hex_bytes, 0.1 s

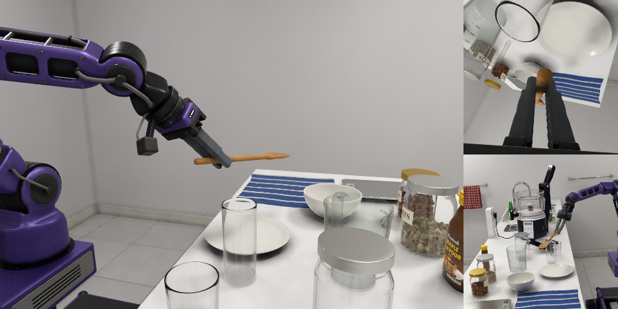R -23 162 626, 58 71 41, -75 26 61, 11. Camera 378, 0 23 97, 100 2 0

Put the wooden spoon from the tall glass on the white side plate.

8A989285E7F37C98EAFFF
